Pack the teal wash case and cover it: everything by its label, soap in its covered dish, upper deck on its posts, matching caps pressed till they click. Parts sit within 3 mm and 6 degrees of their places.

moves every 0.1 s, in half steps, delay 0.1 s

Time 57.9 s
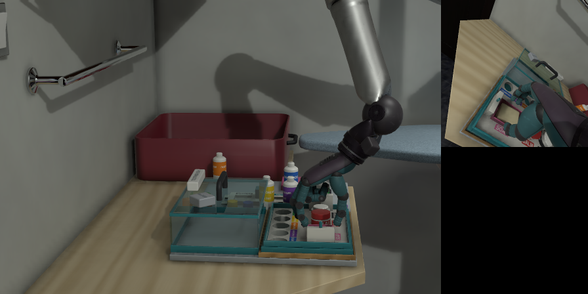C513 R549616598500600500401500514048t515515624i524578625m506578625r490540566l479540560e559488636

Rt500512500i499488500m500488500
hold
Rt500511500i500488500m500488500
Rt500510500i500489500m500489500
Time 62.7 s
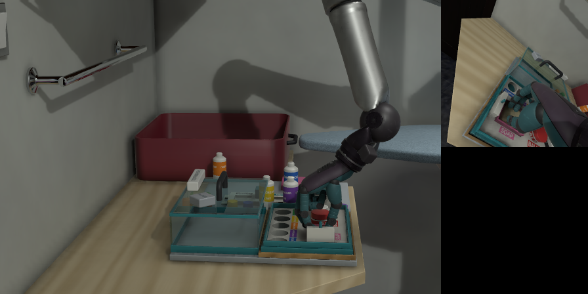C513 R548619596501600500401501514013t513531625i524558625m506559625r490540566l479539559e558491634

R506476502t503507499
R508474500t501503499
Rt499499500
hold
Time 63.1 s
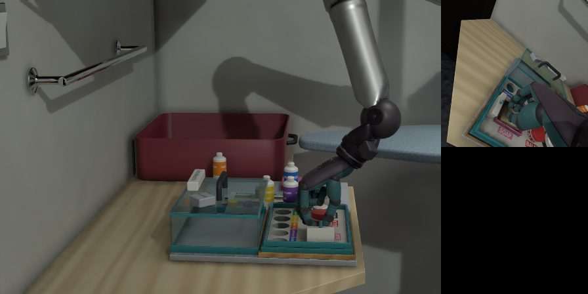C513 R548617596500600500401500514006t516538624i524558625m506559625r490540566l479539559e558489634

Rt499497500
hold
hold
R505506512
R507516522
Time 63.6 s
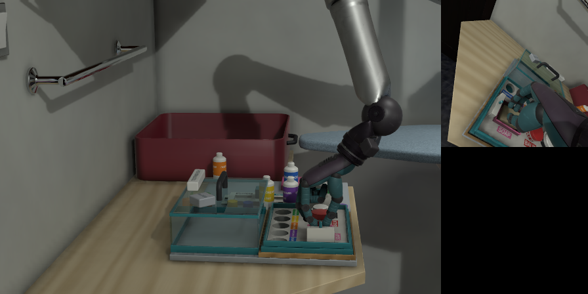C513 R548616596500600500401500514008t515535624i524558625m506559625r490540566l479539559e558488634

R507522522
R505522514
R504514504
R506506500e498512504
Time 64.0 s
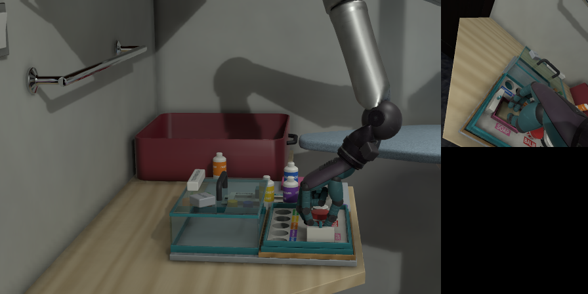C513 R549619599500600500401500514009t515535624i524558625m506559625r490540566l479539559e558490636

R508504498e498508504
R510504496t500500501
R510502496
R508498496
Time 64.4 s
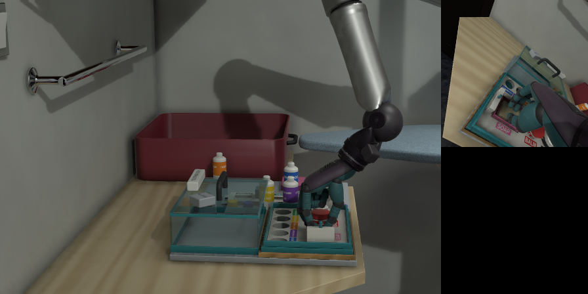C513 R549620599499600500401499514008t515536624i524559625m506559625r490540566l479539559e558492637

R506486498t500498501
R504474500i500499500
R504472500500498500500
hold
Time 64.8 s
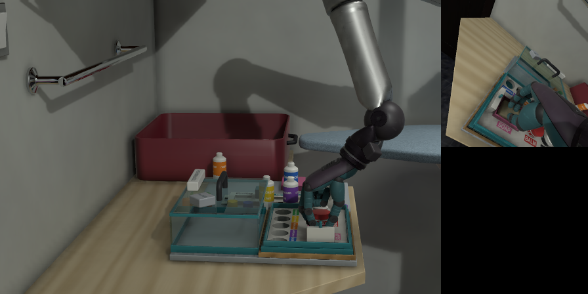C513 R550618598500600500401500514008t515535625i524559625m506559625r490540566l479539559e558490636

hold
hold
Ri500501500
hold
R500494510t500489499i500512500m500511500
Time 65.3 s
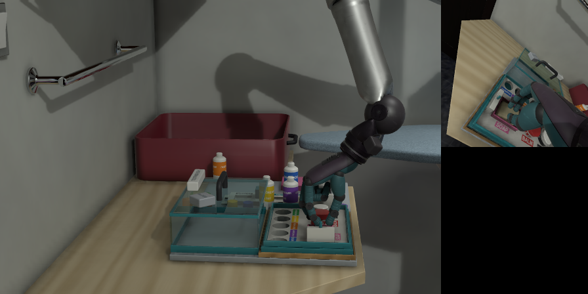C513 R550616598500600500401500513008t515535625i524558625m506559625r490540566l479539559e559488636

R501486526t500477499i500520500m500522500
R500474554t500467500i500529501m500533500
R498464588t500473500i500526500
R497458614m500515500
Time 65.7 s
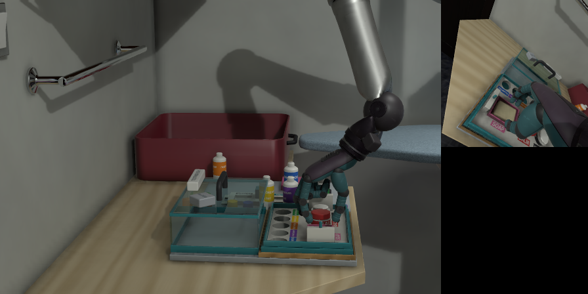C513 R550614602500600500401500513048t515515625i524577626m506579626r490540566l479539559e560485639

R498456630e565434597
R498458636e575436599
R498460638i500501500e580438592
R498462640500502500500e586444588
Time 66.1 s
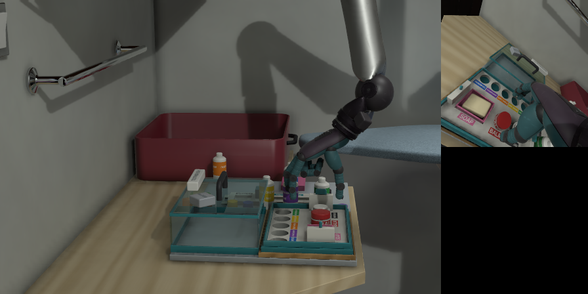C513 R549608621500600500401500513079t515499624i524594625m506594626r490540566l479539559e570475653

R499464642e592448584
R499468644e594458580
R499472644e596466576
R499476642e595476572
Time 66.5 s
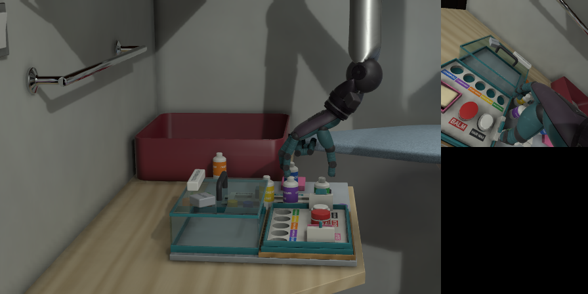C513 R548602644500600500401500514080t515499624i524594625m506594626r490540566l479539559e584466667

R497478642e597488572
R497484644
R497490646
R499500644
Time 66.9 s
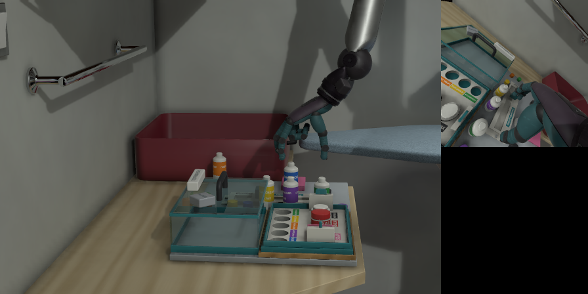C513 R547599666500600500401500514080t515499624i524594625m506594626r490540566l479539559e599463679

R499510644
R498528636
R498550626
R499576602
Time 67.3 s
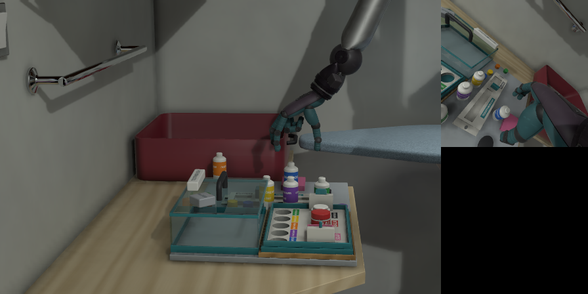C513 R546600690500600499401500513080t515499624i524594625m506594626r490540566l479539559e615470691

R499598570
R502600538
R501586514
R502558504
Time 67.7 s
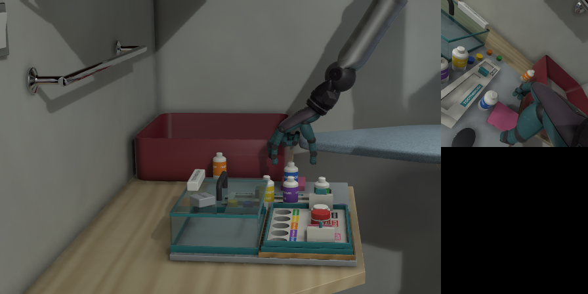C513 R546614703500600499401500514080t515499624i524594625m506594626r490540566l479539559e621488701

hold
R502512498
hold
hold
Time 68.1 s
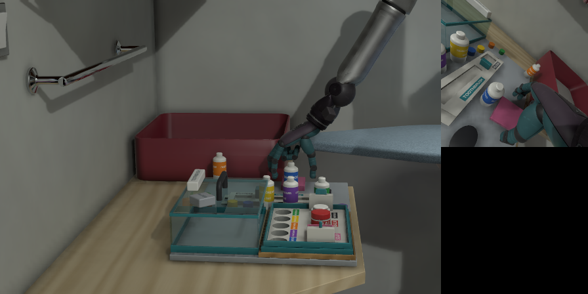C513 R546621704500600499401500514080t515499624i524594625m506594626r490540566l479539559e621495702

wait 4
R500498496
hold
hold
hold
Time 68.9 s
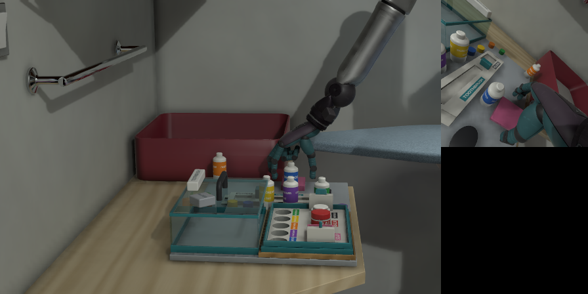C513 R546621704500600500401500514080t515499624i524594625m506594626r490540566l479539559e620495702

R502488498
R502482498
R500490500
R500504498
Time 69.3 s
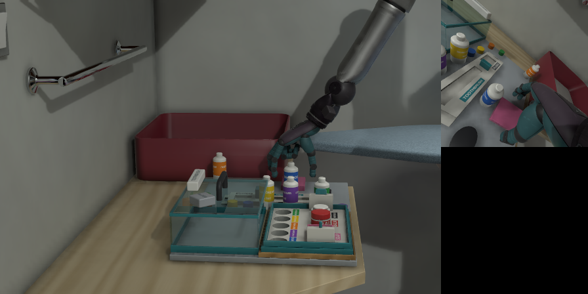C513 R546620704500600500401500514080t515499624i524594625m506594626r490540566l479539559e620494702

R500510498
R502508498
R502502500502500500500
hold
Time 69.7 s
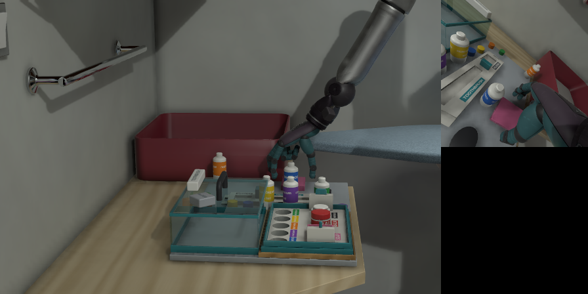C513 R546621704500600500401500514080t515499624i524594625m506594626r490540566l479539559e620494702

hold
hold
R500510498t500505500i500495500m500495500
R500520498
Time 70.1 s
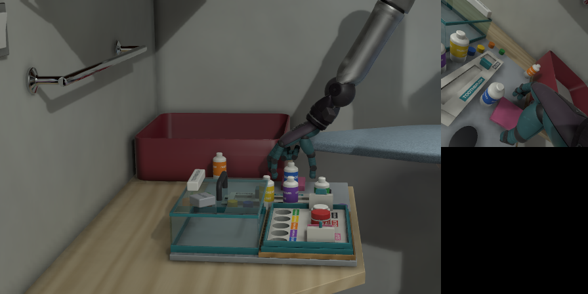C513 R546621704500600500401500514080t515499624i524594625m506594626r490540566l479539559e619494702

R502526498t500505500
R502526498t500505500i500495500m500495500
Rt500505500i500495500m500495500
Rt500505500i500495500m500495500
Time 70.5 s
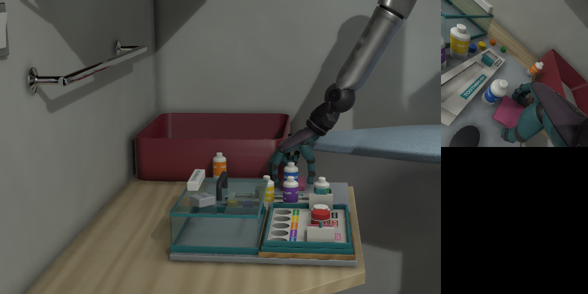C513 R546625704500600500401500514067t515506624i524588625m506587626r490540566l479539559e619497702

Rt500504500i500495500m500495500
Rt500504500i500495500m500495500
R502500498t500504500i500495500m500495500
Rt500499500i500495500m500499500
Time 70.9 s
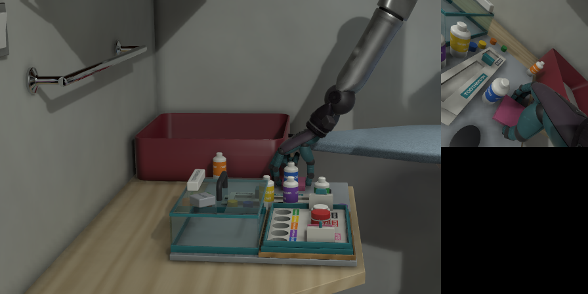C513 R546626704500600500401500514057t515510624i524582625m506582626r490540566l479539559e619498702

Rt500506500i500498500m500497499
Rt501514499i499496499m500495498r500500497l500500498
Rt501520498i499494499m500492498
Ri499493499l501500497
Rt501519498i499490500m500490499r500500497l501501497
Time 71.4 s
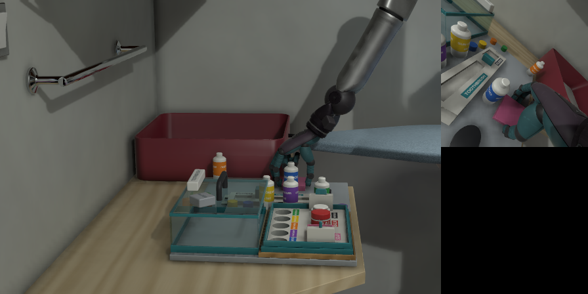C513 R546626704500600500401500514055t515511624i524581625m506581625r491540564l479539558e619498702

Rt501518498
R500488498i500490499m500490498r500500497l500500498
R500470498r499500497l500500498
R500438500
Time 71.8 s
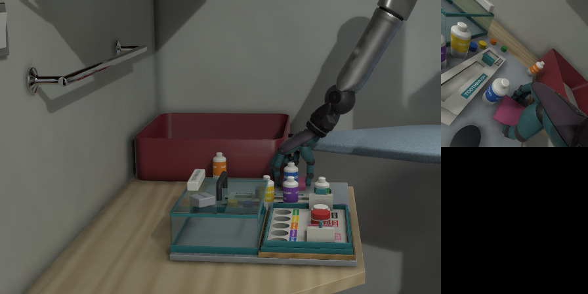C513 R546625704500600500401500514054t515511624i524580626m506580625r491540561l479540555e619498702

R500404500i499492499r500501497l500501498
R502386494
R501386486
R502404462r499501499l500501499
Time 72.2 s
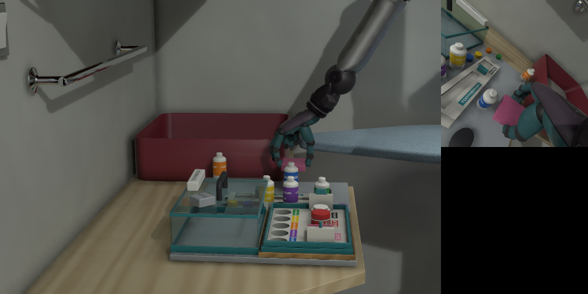C513 R546611704500600501401500514054t515511624i524580625m506580625r490541558l479540552e620487700

R505426428498500500500
R505450394498500502500
R506468372498500502500r500501499l500501499
R506484360498500502500
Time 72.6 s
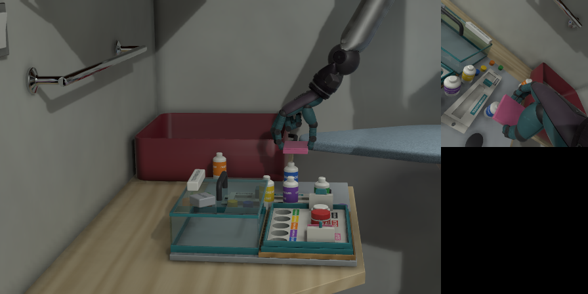C513 R546599692499600500401499514054t515511624i524580625m506580625r490542557l478541552e618472694

R507494358498500502500
R507502356498500502500e411480436
R507506358
R507510356498500502500
